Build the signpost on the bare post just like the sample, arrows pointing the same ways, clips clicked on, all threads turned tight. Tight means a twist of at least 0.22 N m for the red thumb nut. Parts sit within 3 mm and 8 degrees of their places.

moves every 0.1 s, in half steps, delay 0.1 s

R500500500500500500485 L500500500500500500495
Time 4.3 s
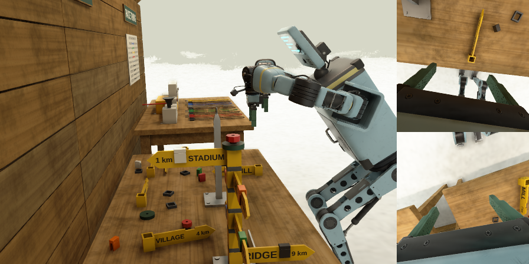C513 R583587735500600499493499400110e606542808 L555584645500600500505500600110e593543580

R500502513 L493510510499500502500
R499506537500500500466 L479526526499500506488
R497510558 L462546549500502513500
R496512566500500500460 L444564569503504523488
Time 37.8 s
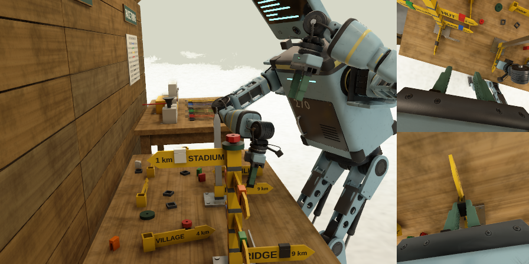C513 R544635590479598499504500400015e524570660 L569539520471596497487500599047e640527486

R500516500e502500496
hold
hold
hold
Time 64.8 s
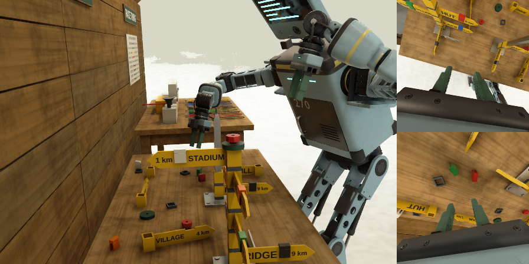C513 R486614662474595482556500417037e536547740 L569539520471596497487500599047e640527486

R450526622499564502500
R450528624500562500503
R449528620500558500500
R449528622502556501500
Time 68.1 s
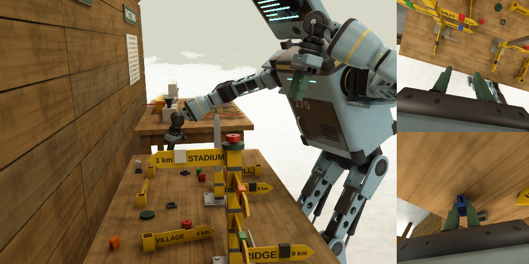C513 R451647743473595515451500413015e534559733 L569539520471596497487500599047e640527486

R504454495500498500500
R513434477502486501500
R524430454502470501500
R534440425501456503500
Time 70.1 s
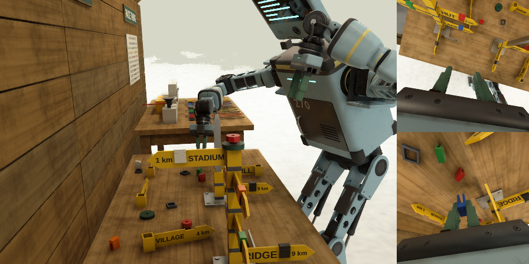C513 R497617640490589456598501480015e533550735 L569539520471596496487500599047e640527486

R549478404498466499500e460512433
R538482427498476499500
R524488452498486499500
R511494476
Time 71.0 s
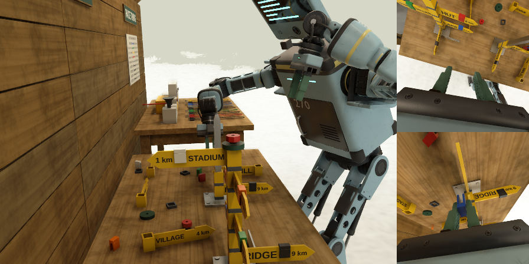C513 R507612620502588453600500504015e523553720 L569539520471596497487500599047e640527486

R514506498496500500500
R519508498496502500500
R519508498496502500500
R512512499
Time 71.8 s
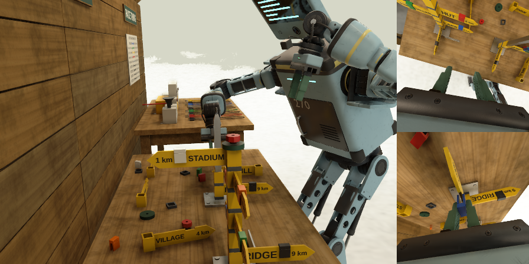C513 R511618619501587450600501503015e525556721 L569539520471596497487500599047e640527486

R500528500
R500522500
R500516500
R498508499
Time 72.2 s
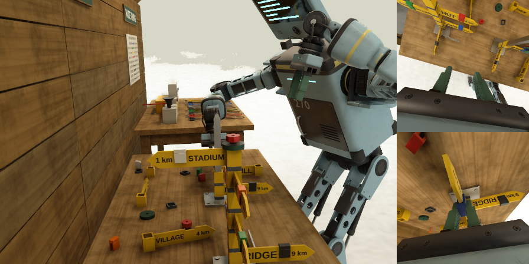C513 R511623619501587450600501503015e525559720 L569539520471596497487500599047e640527486

hold
hold
R498502504502500501500
R498500508
R498500510502500501500
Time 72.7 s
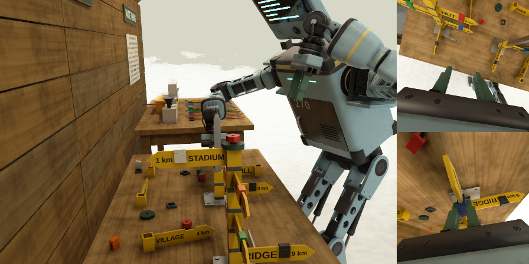C513 R511623620501587450600501503015e526559721 L569539520471596497487500599047e640527486

R498500508506500501500
R499500506515500500500
R500502504522500501500
R498504504522500501500
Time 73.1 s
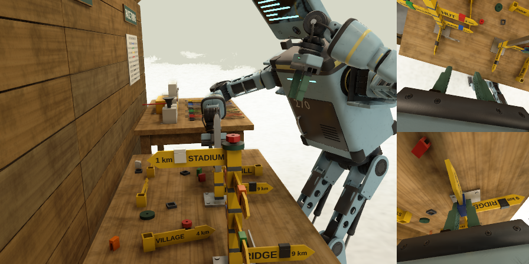C513 R511623621500591459600501504015e524558718 L569539520471596497487500599047e640527486

R499506502517500501500
R498510499
R501516498
R500520500500500500500e498502495
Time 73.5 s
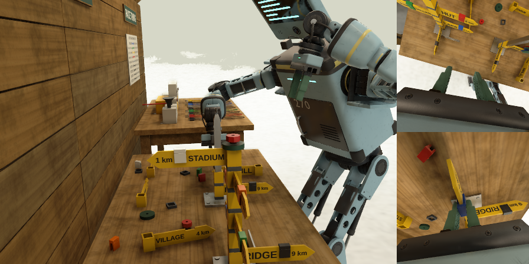C513 R511624621500594466600502504015e522558715 L569539520471596497487500599047e640527486

R500528500
R500532500
R500536500
R498536499
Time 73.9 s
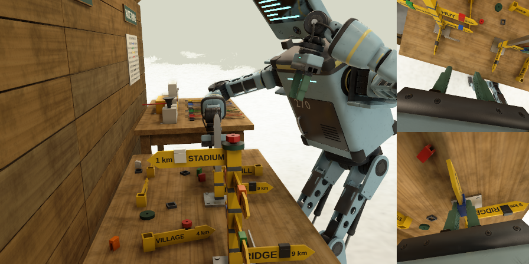C513 R511625621500594466600502504015e522557714 L570539520471596497487500599047e640527486

R498534499
R500524500
R500512500
R500502500
R500492500
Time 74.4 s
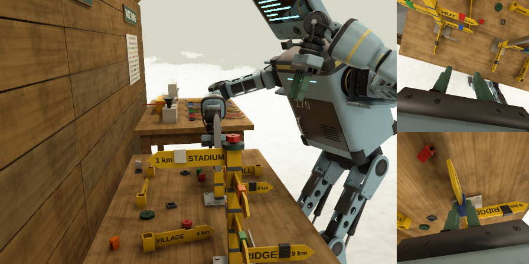C513 R511625621500594466600502504015e522557714 L570539520471596497487500599047e640527486

R498486499
R499484497
R499488497
R500494496
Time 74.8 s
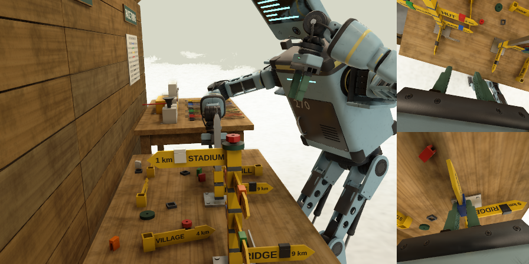C513 R511623621500595468600501504015e521557714 L569539520471596497487500599047e640527486

R500496500
R499496502
hold
hold
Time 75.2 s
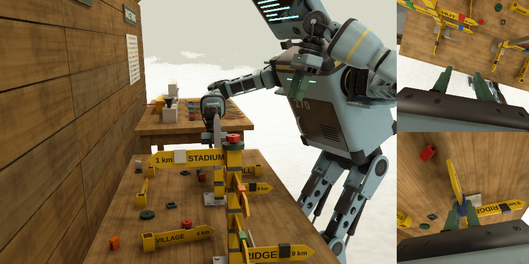C513 R511622621500595468600501504015e522556714 L569539520471596497487500599047e640527486

R499498502
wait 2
R499498502502500501500
R500498500506500501500
R500504500
R500510500503500499513
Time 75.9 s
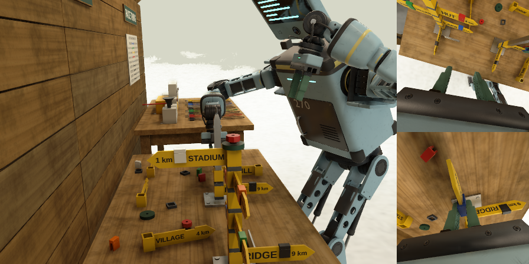C513 R511622621500595470600501504015e521556713 L569539520471596497487500599047e640527486

hold
hold
hold
R500498500
R499478506
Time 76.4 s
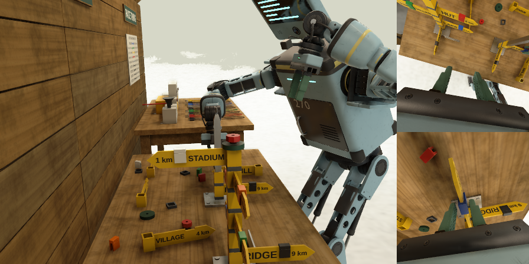C513 R511623621500596471600501504028e521557712 L569539520471596497487500599047e640527486

R499456517497502501500
R495440531494508499500
R487438547489516499509
R467456573479534502500e547464599
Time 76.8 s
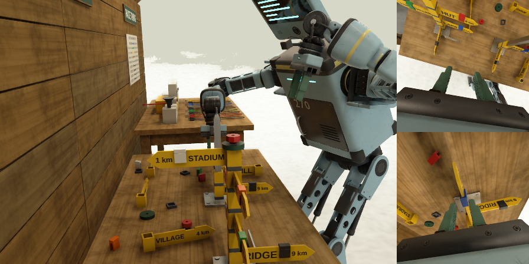C513 R509612628498594466600501498037e524551721 L569539520471596497487500599047e640527486

R448482599468550503512
R438508610464562507500
R433528608464566512509
R436542592470562513500
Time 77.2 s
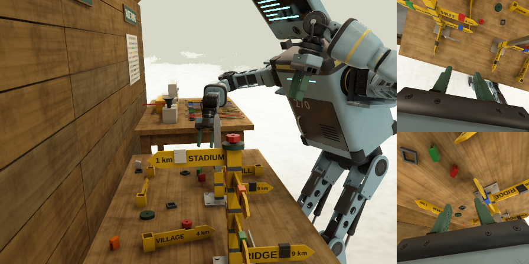C513 R499611647479585451592501462056e537547740 L569539520471596497487500599047e640527486

R442552579476554513500
R444562569481546513500
R441574570486540511500
R447574562491530509500
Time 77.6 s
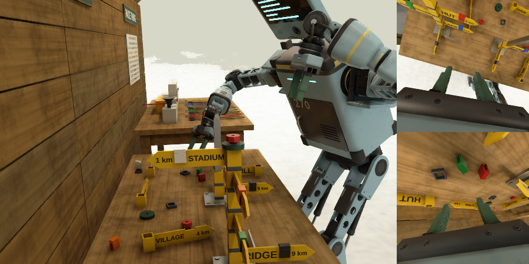C513 R486623665452573451571500430058e547546750 L569539520471596497487500599047e640527486

R460560543495518506500
R476534524497510503500
R489514510
hold
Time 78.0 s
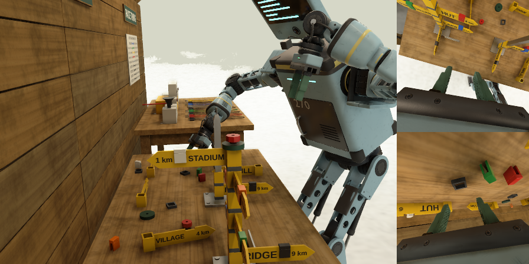C513 R479634673444569455562500422058e548552749 L569539520471596497487500599047e640527486

hold
R494522493502500501496
R488542488502500501492
R486552487500498500500
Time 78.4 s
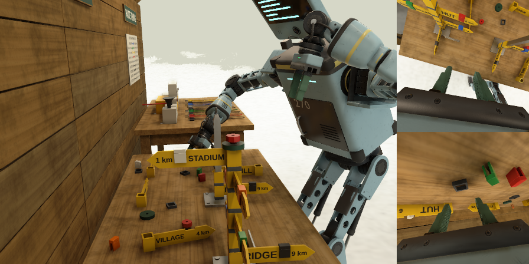C513 R479637672444569455562500422050e547553748 L569539520471596497487500599047e640527486

R484550486e483532475
R488542488
R489532491
R493520497
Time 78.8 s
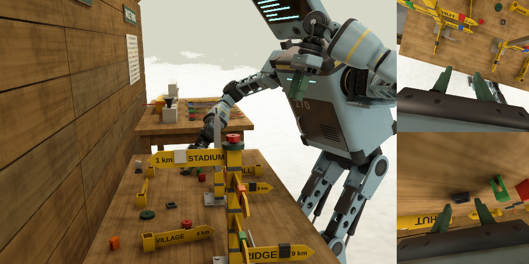C513 R475647670444569455563500422050e544562742 L569539520471596497487500599047e640527486

R496508498
R500502500
hold
hold
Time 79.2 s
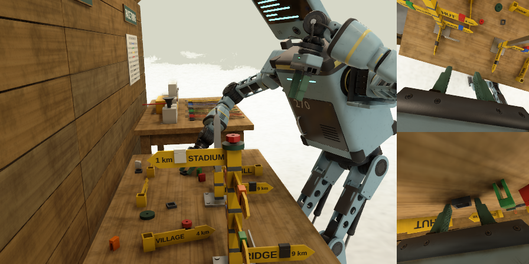C513 R475649669444569455563500422050e543563741 L569539520471596497487500599047e640527486

R500500500500500500479
hold
hold
hold
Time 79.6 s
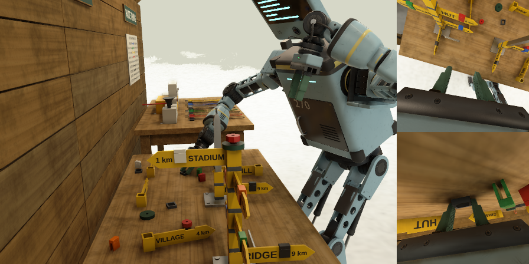C513 R475649669444569455563500422035e543563741 L569539520471596497487500599047e640527486

hold
R500500500500500500493
R500500500500500500504
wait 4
R503476503
R508448506
R515418500503494497500
R523400489504486495500
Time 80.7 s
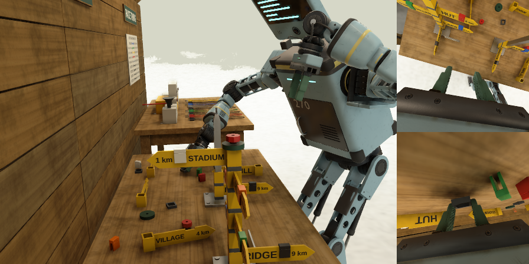C513 R476643670444569455563500422035e544559744 L569539520471596497487500599047e640527486

R525390470505480494500
R531392452508476493500
R534392436508472493500
R536392426507468494500
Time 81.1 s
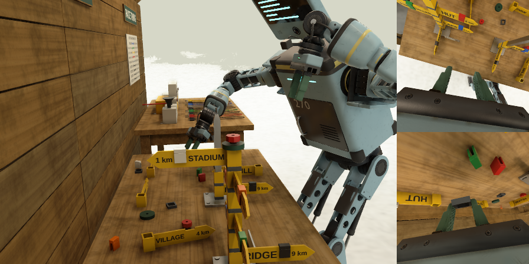C513 R481621664452573451572501431035e545546748 L569539520471596497487500599047e640527486

R537394420506466496500
R538396416504466495500
R537400414503466497500e460480466
R537400414501466498500
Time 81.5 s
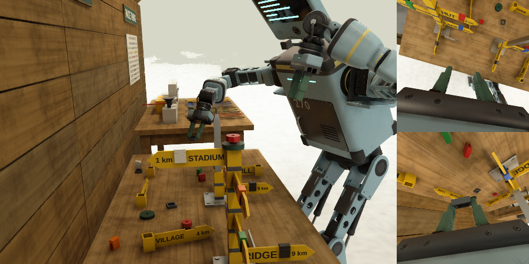C513 R489595645470577444588500452035e538541743 L569539520471596497487500599047e640527486

R540400413497466501500
R540402413496464500500
R541400411493464501500
R543404412490466502500e457474436
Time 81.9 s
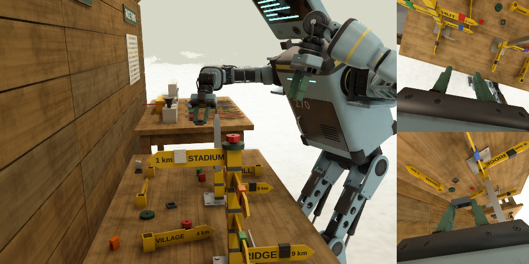C513 R497573626485576437597500477035e528537732 L569539520471596496487500599047e640527486

R544408408488468501500
R545412402487470500500
R543434397491478500500
R538456392494488499500e463476404
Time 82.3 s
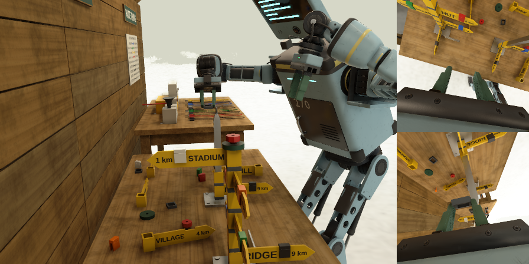C513 R507554605500571429600500500035e519532715 L569539520471596496487500599047e640527486

R529480412
R519498440
R507504470499500502500
R502504492
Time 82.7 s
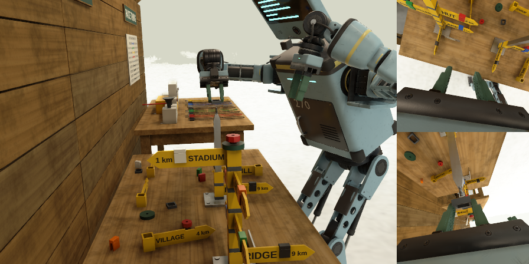C513 R512550588502570428600500503035e515529702 L569539520471596497487500599047e640527486

hold
hold
hold
hold
R498512495499500497500
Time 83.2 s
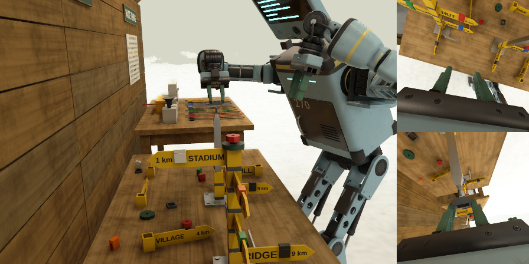C513 R512551588502570428600501503035e515529702 L569539520471596497487500599047e640527486

R495528491497500497500
R496542494
R498550499498500499500
R500556500
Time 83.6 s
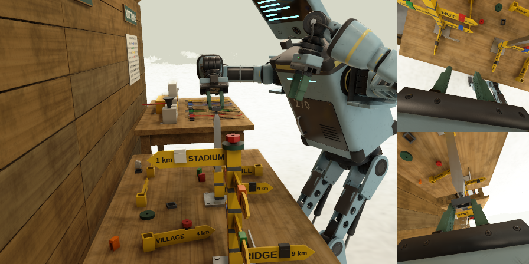C513 R512559587503569427600499503035e515534702 L569539520471596497487500599047e640527486

R500560500e502524505
R498568499e502526505
R498578499e503534503
R498596499e505546504
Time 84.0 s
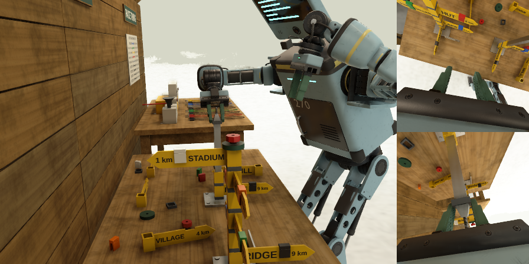C513 R512571587503569427600499504035e515539703 L569539520471596497487500599047e640527486

R498606499e506550501
R496614498e507552499
R496612498e509552495
R496602498e509548495
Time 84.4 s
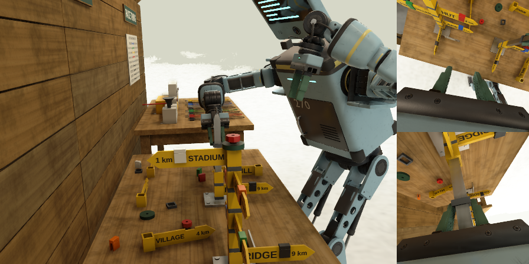C513 R512597587504569427600499504035e517552703 L569539520471596497487500599047e640527486

R496590500e510542493
R496566500e507530494
R496548500e506522496
R496538500e504518495
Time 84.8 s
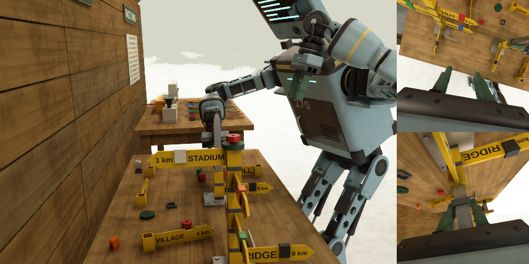C513 R512612587504569427600499504035e518558702 L569539520471596497487500599047e640527486

R496530498e503512497
R496520500
R496508500
R496502500
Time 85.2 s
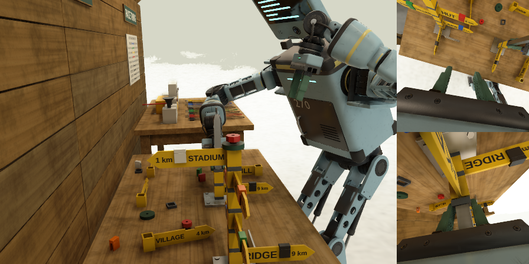C513 R512617587504569427600499504035e519561701 L569539520471596497487500599047e640527486

hold
hold
R496500500500500500512
hold
hold
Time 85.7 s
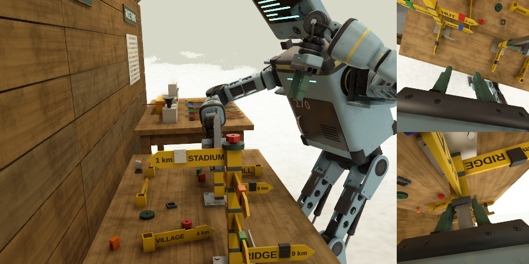C513 R512618587503568427600499504047e519561701 L569539520471596497487500599047e640527486

hold
hold
R500490509
R499476526
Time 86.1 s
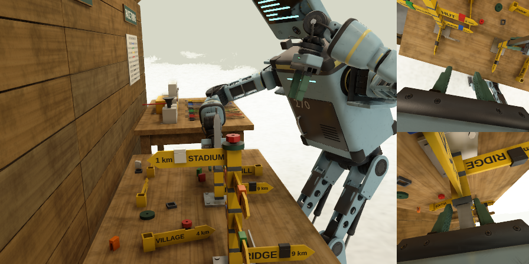C513 R512617587504568427600499504047e519561701 L569539520471596497487500599047e640527486

R498460543503496499500
R500452553509488500500
R494452557522470504500
R487456558535452510500
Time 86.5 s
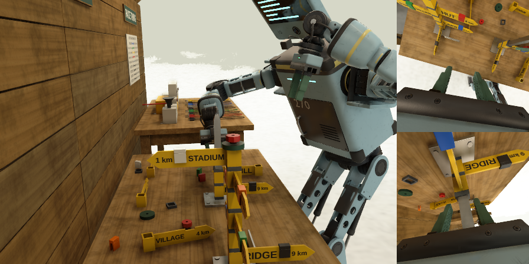C513 R511609597508572431599499510047e519556708 L569539520471596497487500599047e640527486

R482458553542438513500
R480464548544434518500
R477468545544434524500e479442444
R474472543541434530497
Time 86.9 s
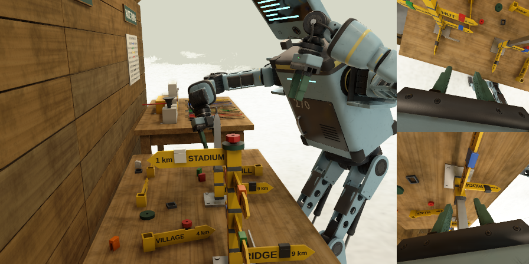C513 R507600609522592468583500557047e515542701 L569539520471596497487500599047e640527486

R470472541537434535500
R469472539533434537500
R466470535527434541500
R464468534521434545500e502456501
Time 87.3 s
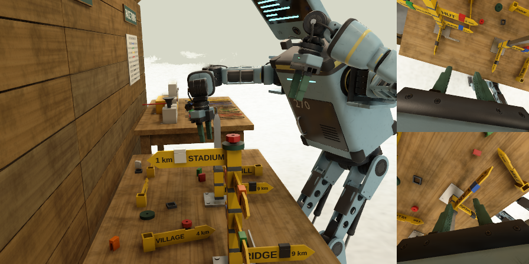C513 R500593617503600498545500589044e513533693 L569539520471596497487500599047e639527486

R464466534516436547500e505454518 L500500500
R463462533509438548500
R463460532503438546500
R463456532500442544500
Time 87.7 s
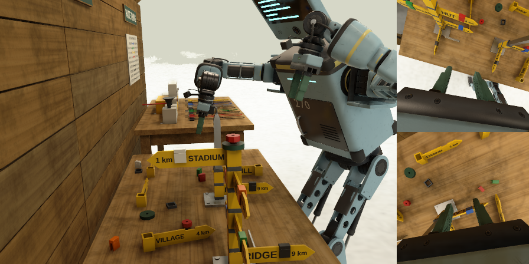C513 R493586624472596501505501600044e514526698 L569539520471596497487500599047e640527486

R470458528497454536500
R476464524495468524500
R484478515497482512500
R493492506
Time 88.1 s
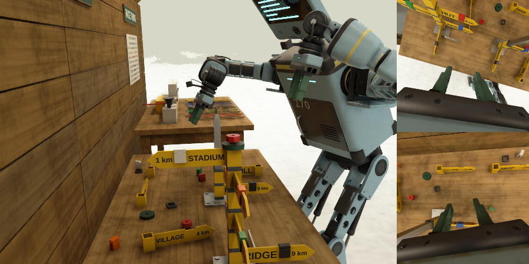C513 R487578630452587487473500596044e519524713 L569539520471596497487500599047e640527486

hold
R500500500
hold
B500501500
B502503500
